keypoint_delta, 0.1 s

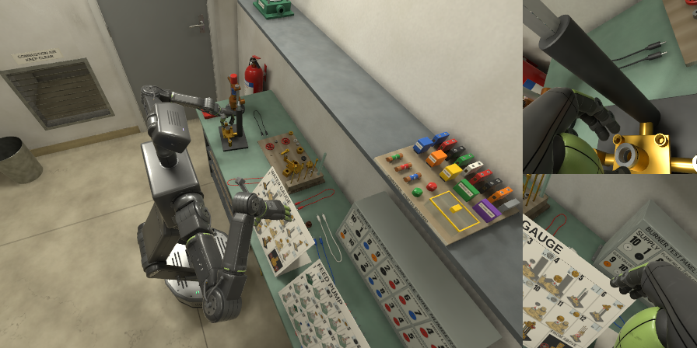R 72 908 481, 0 100 -1, 92 1 40, 96, tips 15 -12 123, 21 106 124, 4 106 125, -13 107 122, -28 104 102. L -160 1171 1257, 0 100 0, -73 0 -69, 36, tips 15 -21 125, 24 -72 125, 7 -73 125, -10 -40 65, -22 -39 59. Base. Camera 2114, 3 80 60, 100 -4 0

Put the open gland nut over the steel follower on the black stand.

R500500500t500500500 L499490500497500497504500503t500500500i500500500m500499500r500500501l500500500 B500500500
